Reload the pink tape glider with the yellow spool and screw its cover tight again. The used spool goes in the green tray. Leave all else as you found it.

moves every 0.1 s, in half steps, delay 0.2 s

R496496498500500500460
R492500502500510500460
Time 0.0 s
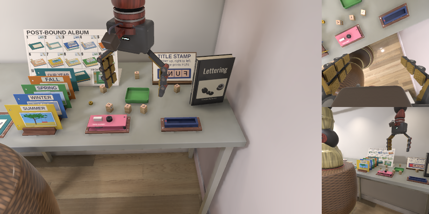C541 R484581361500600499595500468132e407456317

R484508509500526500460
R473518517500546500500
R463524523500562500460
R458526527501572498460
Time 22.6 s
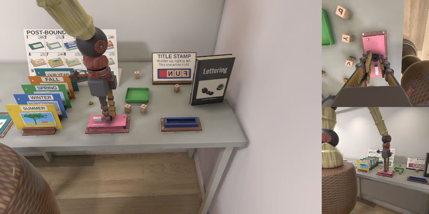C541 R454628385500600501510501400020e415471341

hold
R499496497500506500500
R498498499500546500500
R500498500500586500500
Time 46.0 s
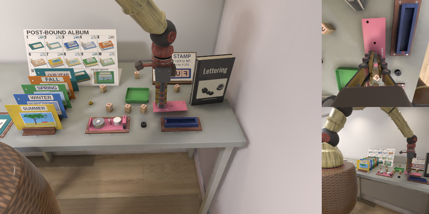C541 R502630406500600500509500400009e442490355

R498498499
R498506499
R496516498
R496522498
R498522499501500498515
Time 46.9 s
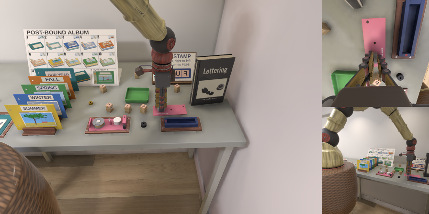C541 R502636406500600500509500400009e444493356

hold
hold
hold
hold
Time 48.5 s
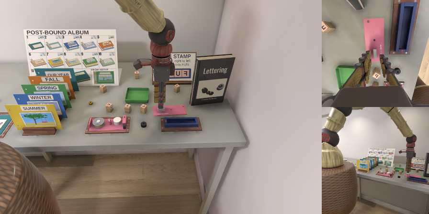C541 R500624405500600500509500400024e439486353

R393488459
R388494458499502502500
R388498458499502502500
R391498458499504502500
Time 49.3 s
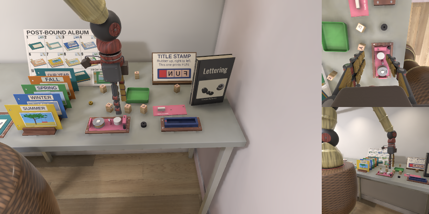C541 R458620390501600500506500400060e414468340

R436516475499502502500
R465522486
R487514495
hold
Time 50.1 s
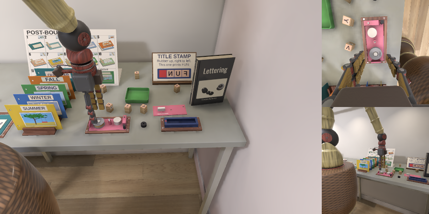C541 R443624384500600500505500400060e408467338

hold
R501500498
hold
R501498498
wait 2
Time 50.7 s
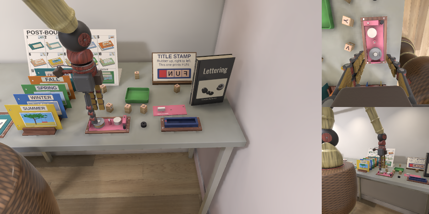C541 R444624384500600500505500400060e408467338

R499510497500500500495
R499522497
R497532496
R498532499
R498530499
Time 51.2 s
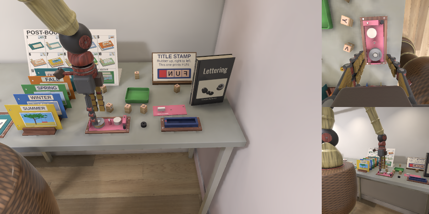C541 R444627384500600500505500400058e410470341

R499522497
R499510497
hold
hold
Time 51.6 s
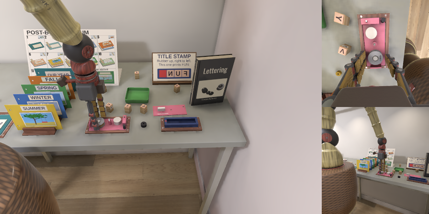C541 R444634384500600500505500400055e413473344

R498498499500502500460
R498498499500502500460
R501498498500500500460
R501496498
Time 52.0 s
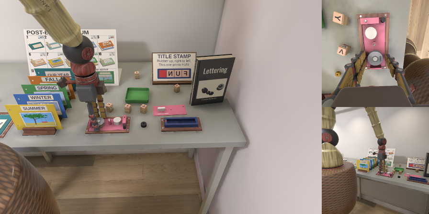C541 R443634384500600500504500400055e413473344

hold
R498496499503500499460
R498498499503500499460
R499498497500500500460
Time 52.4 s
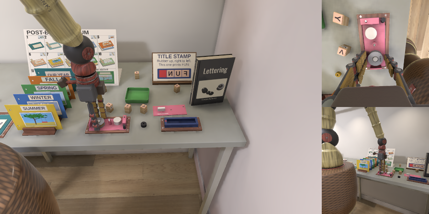C541 R444634384500600500504500400047e413473344

R499498497
hold
hold
hold
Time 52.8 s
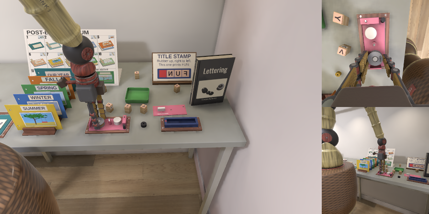C541 R444634384500600500504500400040e413472344

R499488497
R499476497
R498462499
R500454500500498500500
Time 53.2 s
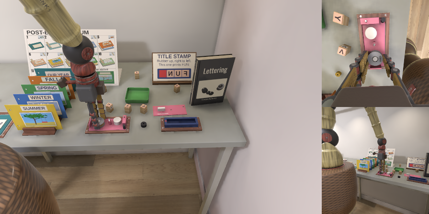C541 R444633384500600500504500400039e412472343

R508442511500488500500
R519436524500474500500
R535452548500454500500
R548480567500438500500
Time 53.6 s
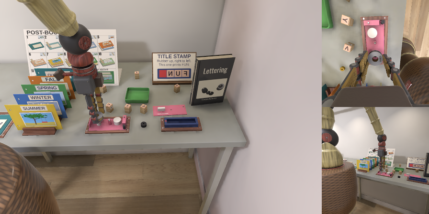C541 R445623386500600501510501400039e408466338

R556498578500428500500
R559498577500426500500
R556496573501426498500
R554494572502426496500
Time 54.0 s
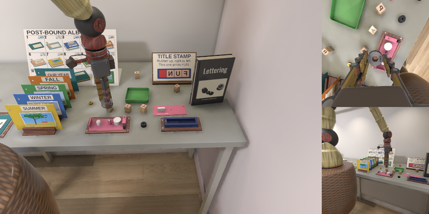C541 R453619398500600500546500411039e413469344

R553494574502426496500
R555498575503426499500
R551506570503428499500
R545516560501432498500
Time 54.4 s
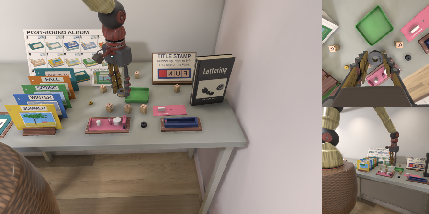C541 R465619413500600499585500447039e420476353

R530520541501446498500
R516522522501462498500
R503514506503480499500
hold
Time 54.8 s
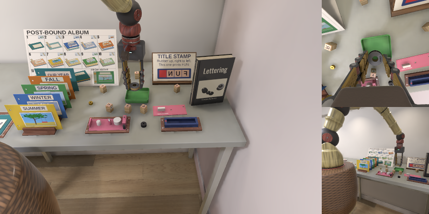C541 R476623427499600499600501495039e427485363

hold
hold
hold
hold
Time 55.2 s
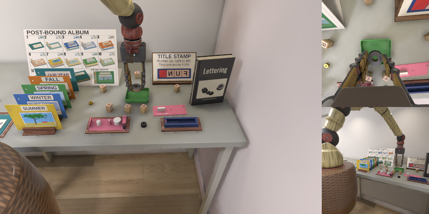C541 R476624427500600500600500501039e427486363

R501508503
R503522504
R502534501
R500534500
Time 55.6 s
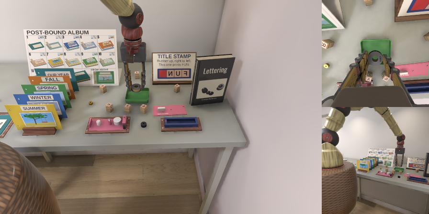C541 R476626428500600500600500500039e428488365

R498530499
R498526499501500498510
R499514497501500498508
hold
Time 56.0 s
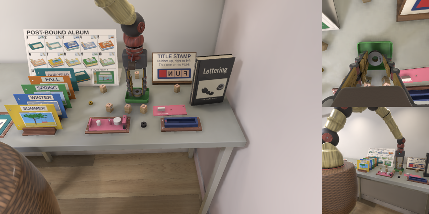C541 R477633428500600500600500500039e430492367

R498496499
hold
hold
hold
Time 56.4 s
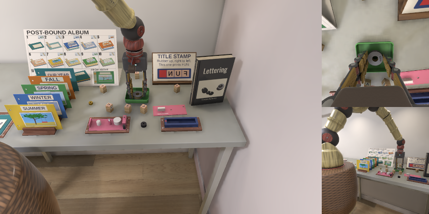C541 R477635428500600500600500500047e430492367

hold
R496484498
R497470496
R498454499
R498442499500504500518
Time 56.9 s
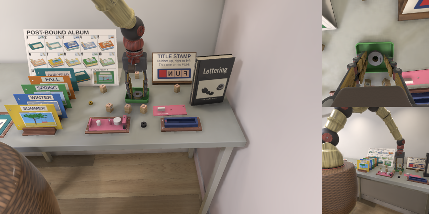C541 R476634428500600500600500500048e430492367

R496418498500522500500
R496398498500540500500
R497384501499556502500
R499386506499566502500
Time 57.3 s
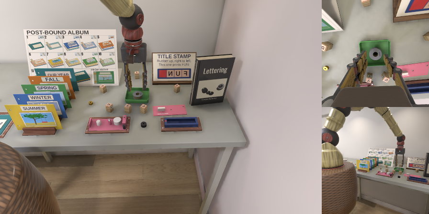C541 R476623428500600501600500494048e427485363

R501398528499574502500
R500416550499576502500
R502442576499576502500
R505464596499574502500
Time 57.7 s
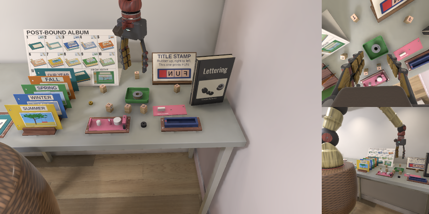C541 R477598432500600501584500445066e422476358

R506480608499572502500
R506486612500570500500
R502488606503566499500
R502488594503560499500
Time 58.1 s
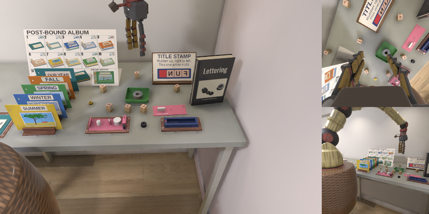C541 R479592452500600499545499411065e425486372

R501488571503544499500
R502492547503530499500
R500496521
R498496504502504501500
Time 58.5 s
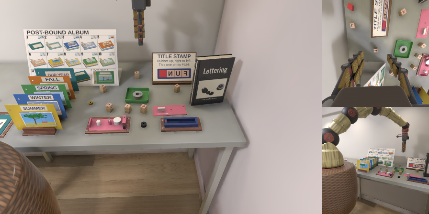C541 R480590470500600499508499400066e427497382

hold
hold
hold
B502494500
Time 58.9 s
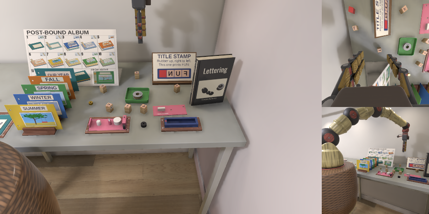C541 R480590472500600500504500400065e427498382

R499498497 B505483500
B509470500
B512459500
B515449500
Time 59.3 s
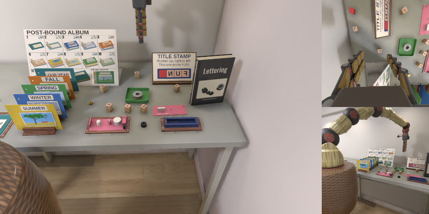C541 R481590472501600500504500400066e430498382

B517442500
B518438500
B519436499
B519436499
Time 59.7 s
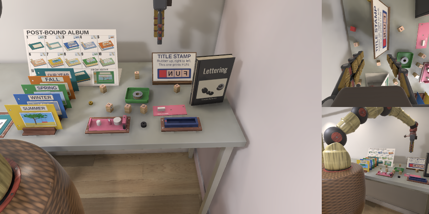C541 R503590471500600500504500400066e451498381

B518439500
B516445500
B514454500
B510464500
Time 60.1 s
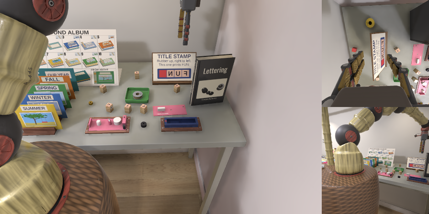C541 R534590470500600500504500400066e484498380

B507476500
B503488500
hold
hold
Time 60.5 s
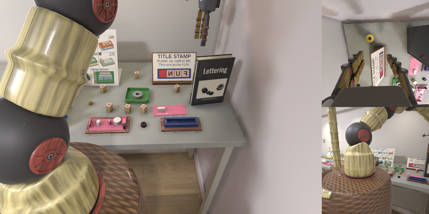C541 R548590469500600500504500400066e495497379

hold
hold
R511506506500504500496
R517516516500510500500
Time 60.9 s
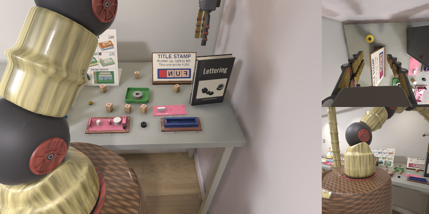C541 R547590469500600500504500400065e495498379

R531538528500520500500
R538558534500524500500
R531582528500518500500
R514598512503510499500
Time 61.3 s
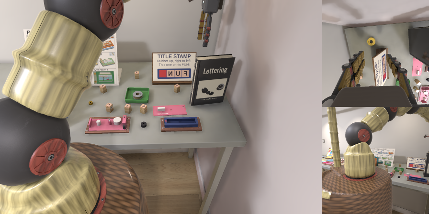C541 R551594472500600500497500400061e498505383

R503600499503504499500
R498588495
R496568495
R496544498
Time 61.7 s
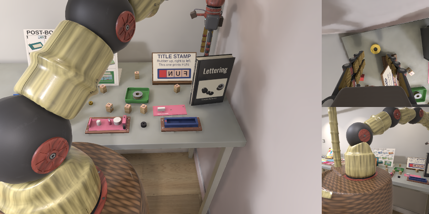C541 R556615476499600500488500401062e503521388

R498518499
hold
hold
hold
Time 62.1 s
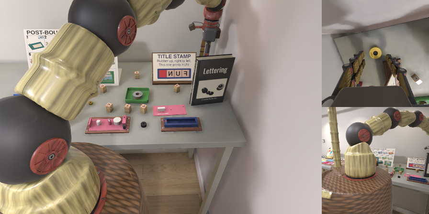C541 R556624476500600500488500401062e503524389

R497512496500500500493
R496528498
R496542498
R496540498501500498500
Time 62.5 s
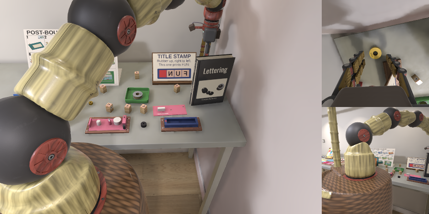C541 R555626476500600500488500401062e503525390

R497536496
R497524496
R498510499
hold
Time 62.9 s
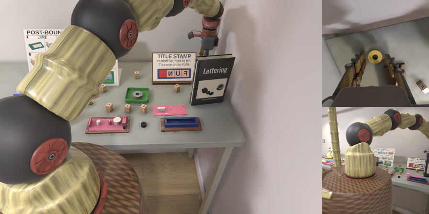C541 R555635476500600500488500401055e504529391

hold
R497496496500500500460
R497496496500500500460
R497496496500500500460
hold
